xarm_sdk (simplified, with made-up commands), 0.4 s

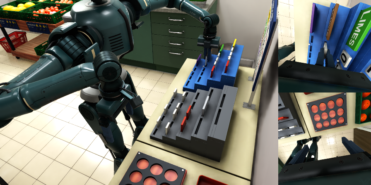R 299 -348 283, 0 0 -100, 0 -100 0, 110. L 406 393 127, 1 -1 -100, 100 0 1, 7. Base. Camera 589 -691 756, -41 66 -63, 89 45 -10
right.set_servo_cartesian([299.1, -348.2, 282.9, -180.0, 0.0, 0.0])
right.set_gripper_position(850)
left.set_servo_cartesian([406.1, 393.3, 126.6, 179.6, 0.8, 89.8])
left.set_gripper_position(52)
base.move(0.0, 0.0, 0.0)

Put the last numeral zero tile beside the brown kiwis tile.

right.set_servo_cartesian([299.2, -348.5, 283.1, -180.0, 0.0, 0.0])
left.set_servo_cartesian([406.4, 392.4, 108.7, 179.6, 0.9, 89.8])
left.set_gripper_position(0)
